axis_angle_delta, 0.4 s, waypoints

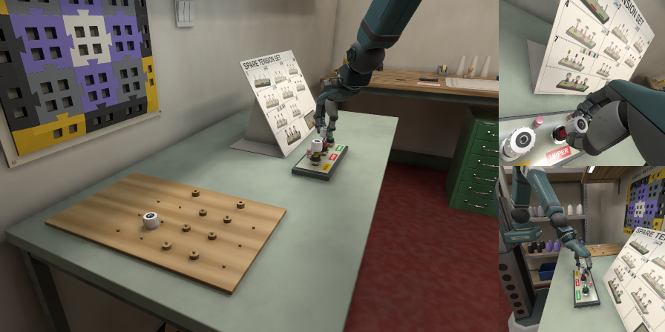R 417 -462 95, -1 0 -100, 60 -80 -1, 21, tips 15 28 124, 24 64 125, 7 64 125. Base. Camera 316 395 375, 32 -85 -42, -93 -36 0

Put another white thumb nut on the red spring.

position: 0.1 0.0 -1.1; rotation: 0.26 -0.47 -0.84 3.0; gripper: 0.6; thumb: 0.1 1.0 -0.3; index: -0.1 -0.6 -0.2; middle: 0.0 -0.5 -0.2
base: 0.0 0.0 0.0
